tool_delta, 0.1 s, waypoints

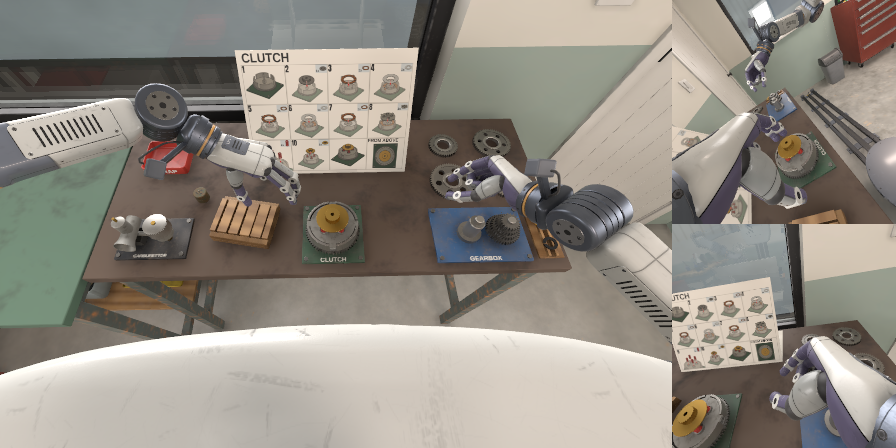R 229 488 346, -68 71 20, 29 0 96, 14, tips 15 26 124, 15 68 126, 6 43 74, -10 40 66, -21 39 59. L -129 499 325, 22 96 -17, -97 23 3, 81, tips 15 1 124, 24 -95 125, 6 -94 125, -10 -40 66, -21 -39 60. Base. Head -1 62. Camera 691, 0 88 47, 100 0 0

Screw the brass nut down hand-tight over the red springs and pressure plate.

R500500500500500500499t500500500i500500500m500500500r500500500l500500500 L511532474510502475499t500500500i500500500m500500500r500501499l500500500 B500500500
